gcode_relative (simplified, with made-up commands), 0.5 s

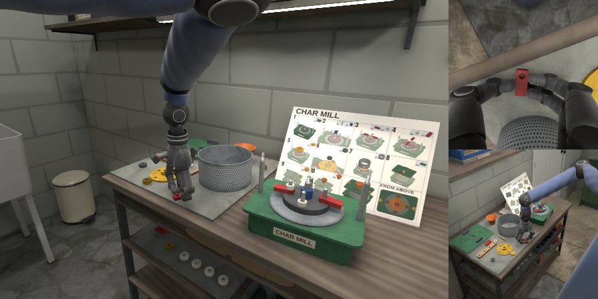R 703 -140 18, 0 0 -100, 18 98 0, 19, tips 0 -24 159, 15 17 160, -15 16 160. Base. Camera 351 -758 433, 61 71 -35, 76 -65 1

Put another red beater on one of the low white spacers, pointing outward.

G91 G1 X7.5 Y-9.1 Z14.5 A-0.1 B-0.4 C0.8 S0.8
M100 (thumb) 0.0 5.3 -1.5
M100 (index) 0.0 -3.0 -1.1
M100 (middle) 0.0 -1.2 -0.1
